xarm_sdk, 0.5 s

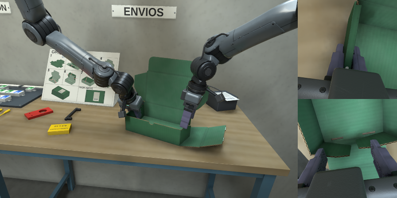R 338 -203 84, -1 15 -99, 100 -2 -1, 82. L 363 34 34, 50 -2 -86, -2 -100 1, 17. Base. Camera -318 -326 435, 84 37 -38, 42 -91 3
right.set_servo_cartesian([338.4, -203.3, 84.1, -179.1, -8.4, 88.5])
right.set_gripper_position(742)
left.set_servo_cartesian([363.2, 34.0, 34.0, 179.2, -30.2, -0.5])
left.set_gripper_position(149)
base.move(0.0, 0.0, 0.0)

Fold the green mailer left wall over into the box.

right.set_servo_cartesian([339.3, -202.7, 74.3, -178.3, -8.3, 88.2])
right.set_gripper_position(756)
left.set_servo_cartesian([363.3, 39.1, 30.9, 186.5, -29.5, -4.2])
left.set_gripper_position(64)
